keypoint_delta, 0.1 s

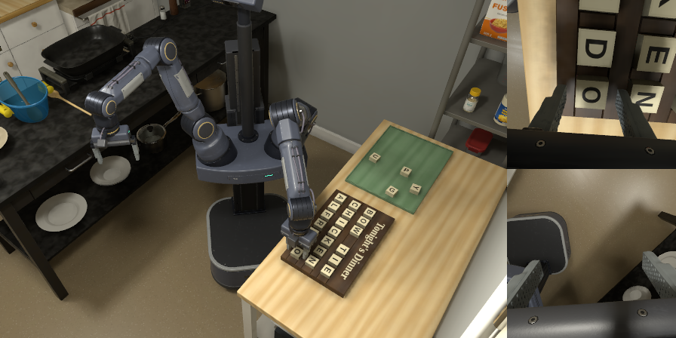R -466 1040 1061, 0 100 0, -99 0 -12, 110. L 126 1290 858, 1 100 0, 80 -1 -61, 54. Base. Camera 1338, -1 72 69, 100 2 0

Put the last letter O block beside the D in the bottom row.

R500500501500500499500500499 L494464505499500499499499500 B500500500
